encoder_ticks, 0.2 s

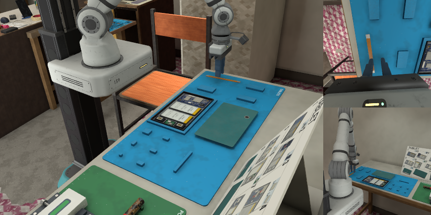R joints -31 33 118 0 29 26, 452 237 40, -1 -1 -100, 10 -100 1, 22. Torso joints 470. Base. Camera 944 -749 568, -53 66 -53, 80 60 -6
1693,2426,3396,2045,2375,2340,22,470,0,0,2048

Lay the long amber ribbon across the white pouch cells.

1670,2447,3370,2048,2378,2358,22,470,0,0,2048
